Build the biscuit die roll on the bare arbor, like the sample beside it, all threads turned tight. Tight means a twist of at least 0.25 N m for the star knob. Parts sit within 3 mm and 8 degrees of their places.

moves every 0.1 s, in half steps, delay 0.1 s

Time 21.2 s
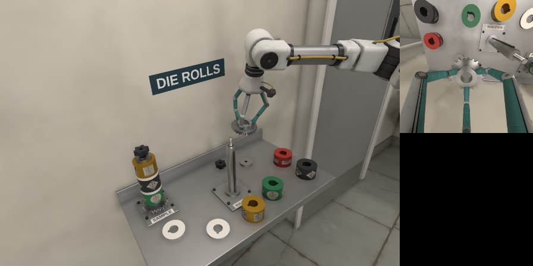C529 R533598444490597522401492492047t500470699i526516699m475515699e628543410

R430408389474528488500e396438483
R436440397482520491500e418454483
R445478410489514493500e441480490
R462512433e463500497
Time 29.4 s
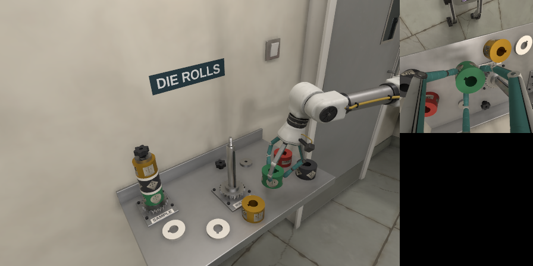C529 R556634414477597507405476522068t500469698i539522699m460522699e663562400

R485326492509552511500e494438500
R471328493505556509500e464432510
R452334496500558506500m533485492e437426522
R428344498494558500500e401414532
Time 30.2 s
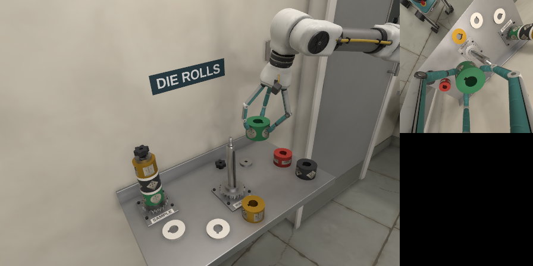C529 R539586415484597518434476571068t500470698i539522699m460523699e642538405

R377482500
R411502500499512498500
R449510499
R477510498
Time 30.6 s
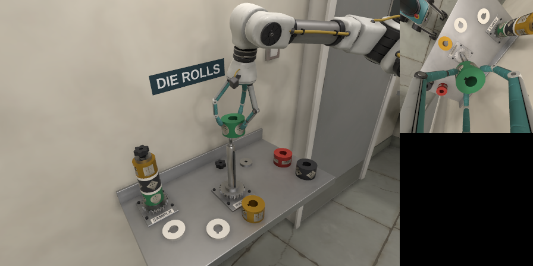C529 R520584416489598516442481579068t500470698i539523699m460523699e619531407

R495504497
hold
hold
hold
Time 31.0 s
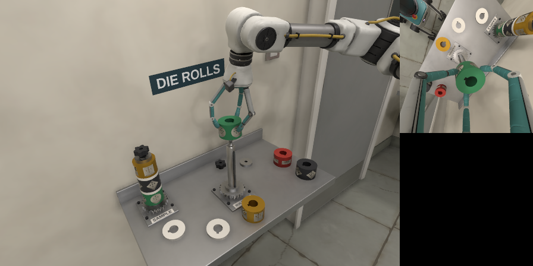C529 R519585416489598516443480579068t500470698i539523699m460523699e617532408

R500516494503500503500
R500534494504498505500
R502552493
R500556494505498503500i466486492m534486492
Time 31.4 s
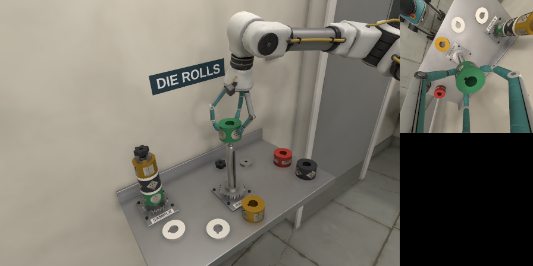C529 R519589416487598517443478579068t500470698i539523699m460523699e618533408

R500554494
R499548493
R500544494e507520505
R500544497e504520505
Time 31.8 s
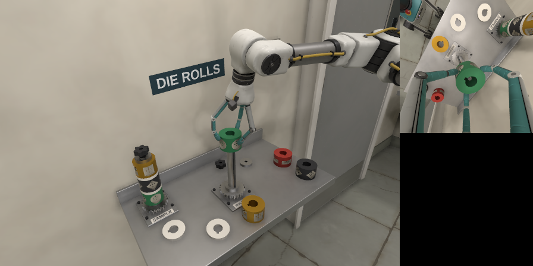C529 R519598415486597519442476578068t500470698i539523699m460523699e619538409

R499558496e505526506
R499570496e505536509
R499590496e508546509
R499606496t500518496i467485492m534486492
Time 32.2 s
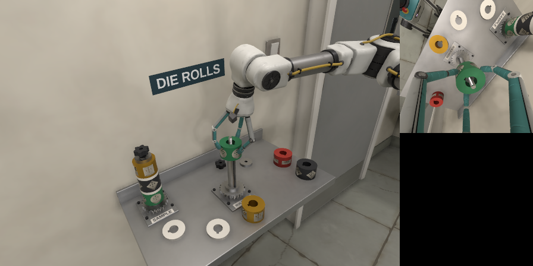C529 R519608416486597519442476578068t500470698i539524699m460523699e620542410

R500618494
R500620494501500502500
R500614494503500503500
R499600493t500517496i468484492m535487492e504552505
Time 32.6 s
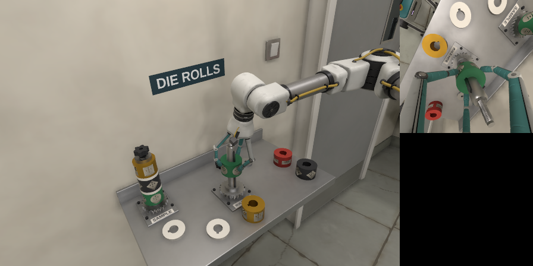C529 R519626416486597519443476578068t500471698i538524699m459523699e620551412

R500576494
R500554494
hold
R499514496
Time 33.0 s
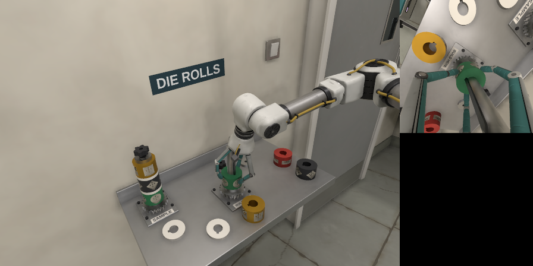C529 R519638415485597520443475578068t500471698i539524699m459524699e620558412

hold
hold
hold
R499500496t500508498i483492497m518493497
R499496496500498500500t500501500i500500501m500500501
